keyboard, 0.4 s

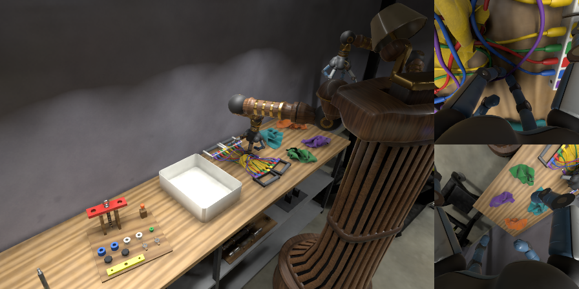R 780 644 1766, 0 100 0, -70 0 71, 163, tips 0 -148 155, 79 1 179, 0 35 132, -80 0 179. L 287 1150 1715, -8 100 1, -99 -8 13, 163, tips 0 149 155, 15 0 180, 0 -34 132, -8 1 180. Base. Camera 1170, 3 54 84, 100 -5 0

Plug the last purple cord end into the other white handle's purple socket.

R> x1 L> r1 w10 q14
